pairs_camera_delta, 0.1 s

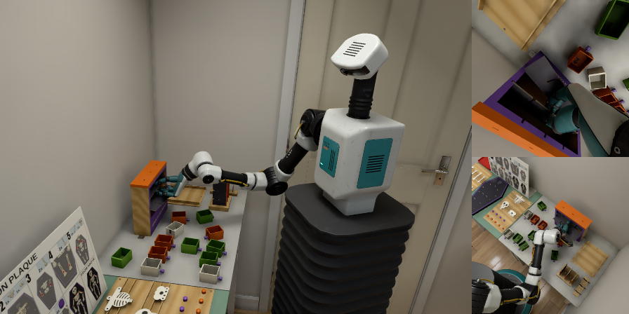R -321 119 1386, -100 3 -2, 2 92 38, 6, tips 15 37 125, 24 58 125, 7 57 125, -10 43 56, -22 42 51. Base. Camera 831, 5 -92 -39

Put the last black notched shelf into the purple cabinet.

position x=+0 y=+1 z=+1 rotation rx=-0.1 ry=+0.1 rz=+0.0 grip=+10 thumb thumb_x=+0 thumb_y=-5 thumb_z=+0 index index_x=+0 index_y=+3 index_z=+0 middle middle_x=+0 middle_y=+8 middle_z=+0 ring ring_x=+0 ring_y=-2 ring_z=+6 little little_x=+1 little_y=-2 little_z=+5 | base forward=+0 left=+0 turn_left=+0.0
